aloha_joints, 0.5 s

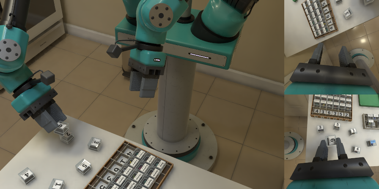R joints -3 53 74 34 50 62, 739 -106 898, 12 72 -69, 97 5 22, 27. L joints -16 35 106 117 -30 -158, 600 73 957, 47 3 -88, -58 -74 -34, 48. Camera 1159 309 1488, -68 -29 -67, -39 92 0
[-0.276, 0.612, 1.845, 2.050, -0.529, -2.757, 0.51, -0.051, 0.923, 1.292, 0.600, 0.866, 1.074, 0.28]

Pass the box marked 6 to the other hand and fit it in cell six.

[-0.289, 0.685, 1.758, 2.073, -0.541, -2.773, 0.51, -0.129, 0.961, 1.207, 0.483, 1.030, 0.892, 0.00]
